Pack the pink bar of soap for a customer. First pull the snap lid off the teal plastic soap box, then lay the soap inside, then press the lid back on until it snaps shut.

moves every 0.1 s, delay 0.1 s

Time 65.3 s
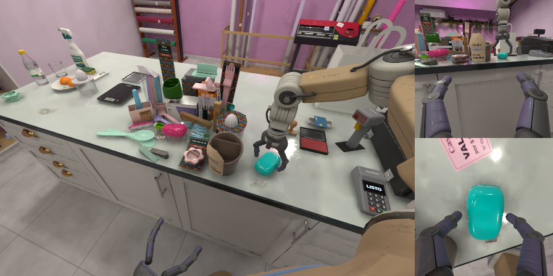C544 R557630357504600501570497428083t500450646i500550646e589532327 L478637291553489584585498447124t500571646i500430647e415606196

R498459498
R498457498
R499461498
R499466499e499479496
R499471499e498479496
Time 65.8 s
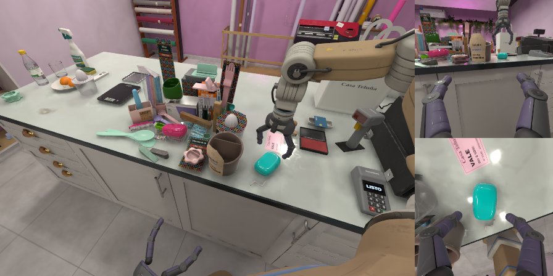C544 R557609357504600501570498428082t500450646i500549647e592521325 L478637291553489584585498447124t500571646i500430647e415606196

R499479499e496486498
hold
hold
hold
hold
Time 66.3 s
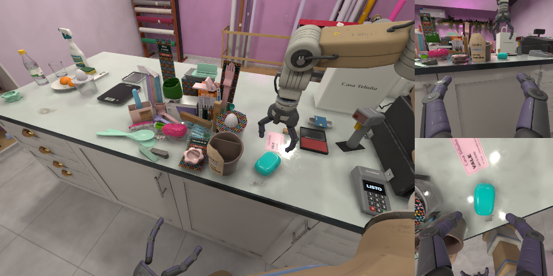C544 R557604357504600500570497428082t500450646i500549647e592518324 L478637291553489584585498447124t500571646i500430647e414606196

R499498498
R498498498
R498498498
hold
hold
hold
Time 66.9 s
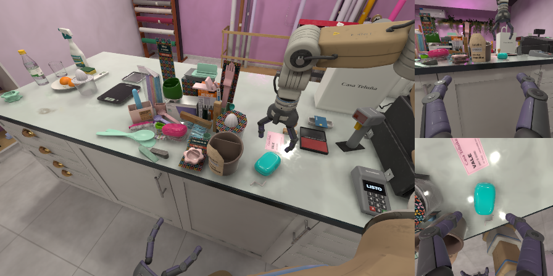C544 R556604357504600500570497428082t500450646i500549647e592518324 L478637291553489584585498447124t500571646i500430647e414606196

hold
hold
hold
hold
hold
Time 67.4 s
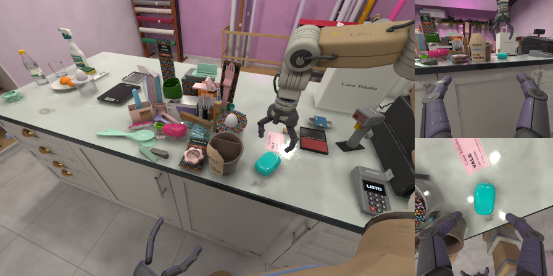C544 R556604357504600500570497428082t500450646i500549647e592518324 L478637291553489584585498447124t500571646i500430647e414606196

done
